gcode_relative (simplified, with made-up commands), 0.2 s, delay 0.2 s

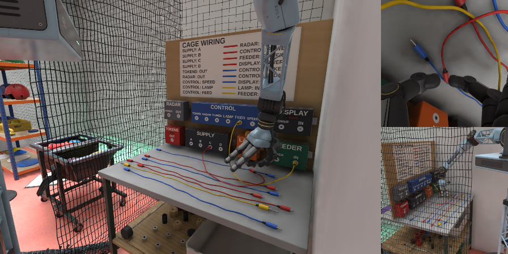R 799 154 38, -3 15 -99, -98 18 6, 13, tips 0 -20 157, 30 122 159, 0 17 160, -30 125 157. Base. Camera 228 -479 390, 38 90 -22, 92 -39 0

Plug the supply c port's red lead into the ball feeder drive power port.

G91 G1 X-0.6 Y-3.5 Z-6.2 A0.0 B-0.1 C5.5 S15.6
